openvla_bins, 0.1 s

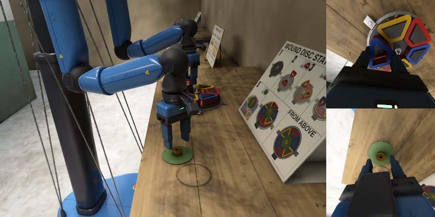R 39 90 689, 5 91 41, 80 -28 52, 52. L 118 -128 1088, 6 91 40, 48 33 -81, 56. Base. Camera 420, -6 -91 -41

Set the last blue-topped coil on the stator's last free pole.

128 128 128 128 128 128 141 128 129 129 128 128 128 125 128 128 128
